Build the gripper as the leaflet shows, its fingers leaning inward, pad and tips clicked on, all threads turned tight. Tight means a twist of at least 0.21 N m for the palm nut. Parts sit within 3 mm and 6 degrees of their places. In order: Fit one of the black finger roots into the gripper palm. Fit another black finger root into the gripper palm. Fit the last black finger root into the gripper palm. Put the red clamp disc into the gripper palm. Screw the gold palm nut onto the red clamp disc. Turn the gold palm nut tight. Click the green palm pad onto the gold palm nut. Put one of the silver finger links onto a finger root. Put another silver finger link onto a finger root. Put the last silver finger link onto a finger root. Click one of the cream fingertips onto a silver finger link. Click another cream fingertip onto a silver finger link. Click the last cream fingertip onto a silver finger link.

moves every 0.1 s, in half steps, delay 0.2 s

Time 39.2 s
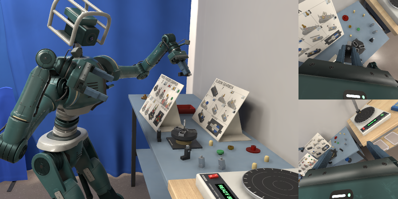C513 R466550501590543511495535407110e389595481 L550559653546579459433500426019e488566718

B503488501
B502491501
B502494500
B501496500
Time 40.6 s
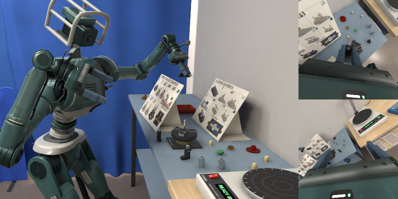C513 R466550494590543512495535407110e390595472 L550560646546579459433500425019e487566710

L471570429501506502500
L470570425501506502500
L469568423501506502500
L468566421501506502500
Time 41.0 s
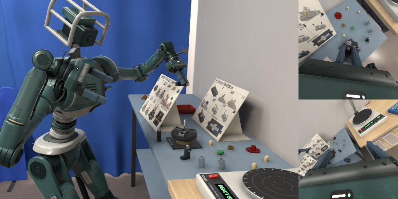C513 R466550494590543511495535407110e390595472 L545571634545579459432500427019e487570709

L468564421501506502500
L466562420501506502500
L466562420
L466564420501504502500
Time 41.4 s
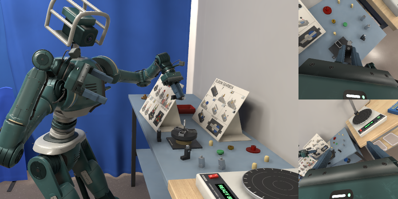C513 R466550493590543511495535407110e390595472 L539585618542580458429500430019e492577704

L469568423501506502500
L471572429501506502500
L473578435501506502500
L476586445500506500500
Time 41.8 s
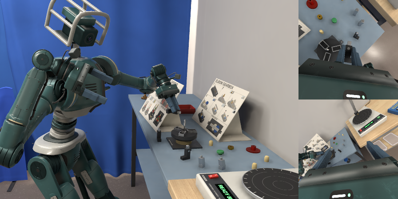C513 R466550493590543511495535407110e390595472 L532599601540581457426500432019e498585693

L480592455500506500500
L486596468501504502500
L491592479501504502500
L494576489
